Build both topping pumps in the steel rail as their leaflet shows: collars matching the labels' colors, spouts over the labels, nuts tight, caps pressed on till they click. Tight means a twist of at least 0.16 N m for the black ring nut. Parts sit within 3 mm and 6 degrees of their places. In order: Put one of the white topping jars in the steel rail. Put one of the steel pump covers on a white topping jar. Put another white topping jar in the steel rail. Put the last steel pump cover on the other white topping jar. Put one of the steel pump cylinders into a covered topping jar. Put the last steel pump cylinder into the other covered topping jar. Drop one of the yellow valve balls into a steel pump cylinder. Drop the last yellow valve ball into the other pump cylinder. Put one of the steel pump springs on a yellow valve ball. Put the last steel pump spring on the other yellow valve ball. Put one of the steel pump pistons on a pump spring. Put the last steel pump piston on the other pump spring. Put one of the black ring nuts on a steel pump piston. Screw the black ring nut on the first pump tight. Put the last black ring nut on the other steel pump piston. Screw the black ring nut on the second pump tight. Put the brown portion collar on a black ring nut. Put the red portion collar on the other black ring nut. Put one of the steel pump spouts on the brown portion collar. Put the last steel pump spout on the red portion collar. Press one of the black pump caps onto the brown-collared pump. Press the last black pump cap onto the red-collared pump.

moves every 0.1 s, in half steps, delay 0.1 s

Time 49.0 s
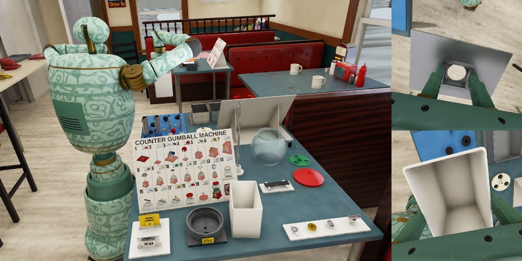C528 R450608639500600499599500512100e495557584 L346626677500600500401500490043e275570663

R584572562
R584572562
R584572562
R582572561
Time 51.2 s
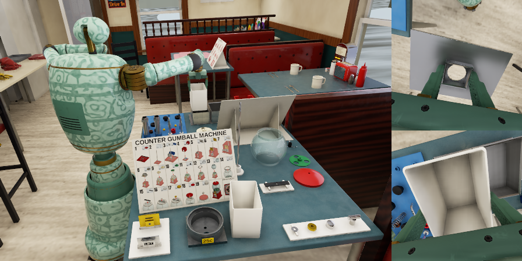C528 R500643666499600500599501511100e494578594 L346626678500600500401500490043e275570663

hold
hold
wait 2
R500500500
R500502500
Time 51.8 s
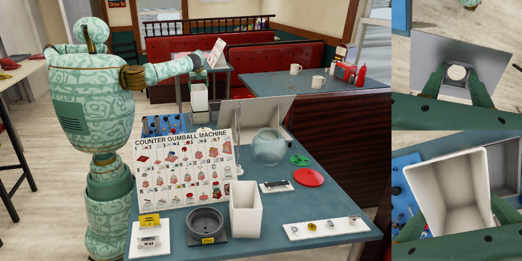C528 R501643665500600500599500511100e494578594 L346626678500600500401500490043e275570663

R498506499
R498506499
R499506497
R498506499
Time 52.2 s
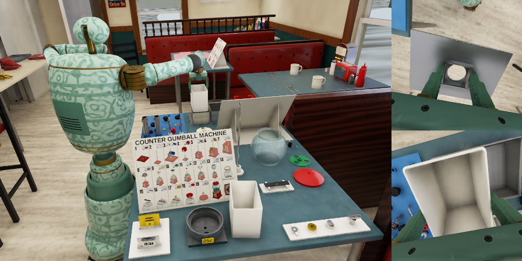C528 R501645666500600500599500511100e494579594 L346626678500600500401500490043e275570663

R498504499
hold
hold
R499520497
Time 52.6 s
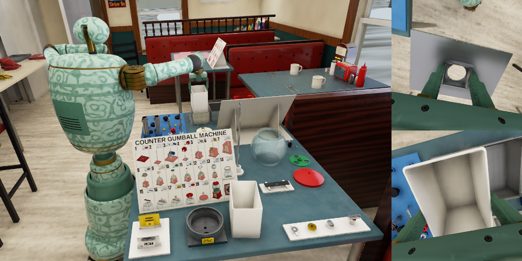C528 R501646666501600500599499511100e494580594 L346626678500600500401500490043e275570663

R499540497
R498556499
R497556501
R498552499
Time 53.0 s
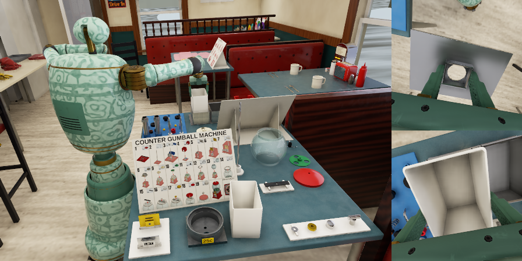C528 R501653666501600500599499511100e494584595 L346626678500600500401500490043e275570663

R498544499
R498532499
R498520499
R498508499
